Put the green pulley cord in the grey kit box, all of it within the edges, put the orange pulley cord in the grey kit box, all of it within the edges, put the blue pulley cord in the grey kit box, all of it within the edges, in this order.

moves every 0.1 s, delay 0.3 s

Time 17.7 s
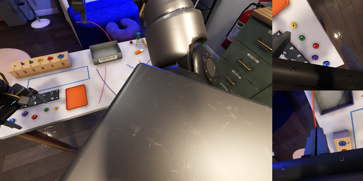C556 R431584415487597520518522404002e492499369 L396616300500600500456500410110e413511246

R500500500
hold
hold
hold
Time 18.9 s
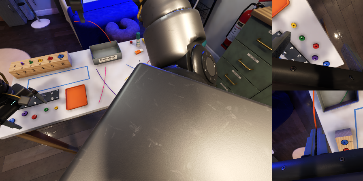C556 R429584416487597520519522404002e490499369 L396616300500600500456500410110e413511246

hold
hold
hold
R502512505500501500500
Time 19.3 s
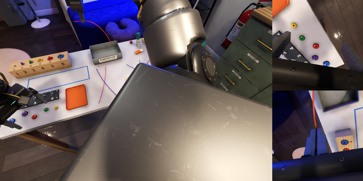C556 R429584416487597520519522404002e490499369 L396616300500600500456500410110e413511246

R505525510500502501500
R507540517499503501500
R508546518499504501500
R511546507498508501500
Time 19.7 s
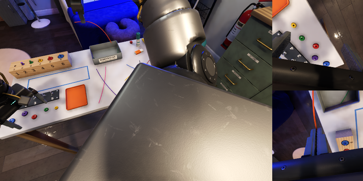C556 R430588418487597520518522404002e490502371 L396616300500600500456500410110e413511246

R513541491496512500500
R515534475494515500500
R516529466493517500500
R517529462492519499500
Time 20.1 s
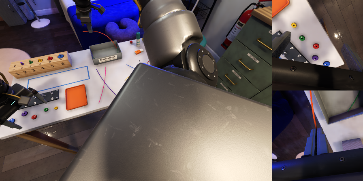C556 R434606421489598518508519402002e491512375 L396616300500600500456500410110e413511245

R516529463492519498500
R511532470493517498500
R506533479494515499500
R501533488495513499500
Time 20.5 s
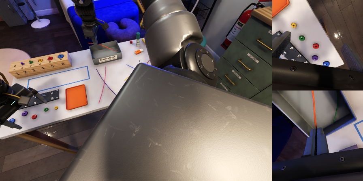C556 R440617407493599511484510402002e495517379 L395616300500600500456500410110e412511246

R498531493496511499500
R493523495498507499500e484514498
R492513495499503500514e484504495
R494504497e489498495
